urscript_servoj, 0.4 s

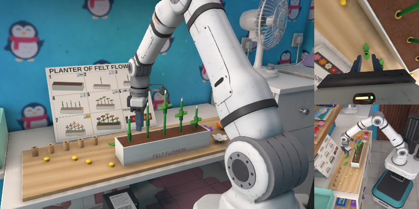R joints 63 34 98 0 47 125, 310 -495 69, 1 0 -100, 14 99 0, 31. Torso joints 395. Base. Camera 269 420 454, -2 -95 -31, -100 2 1
servoj([1.1046, 0.5965, 1.7179, 0.0077, 0.8257, 2.1764])
rq_move(184)
set_torso([0.395])
set_base([0.000, 0.000, 0.0000])

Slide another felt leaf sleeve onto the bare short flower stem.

servoj([1.1023, 0.6127, 1.7209, 0.0043, 0.8079, 2.1881])
set_base([0.000, 0.000, 0.0003])
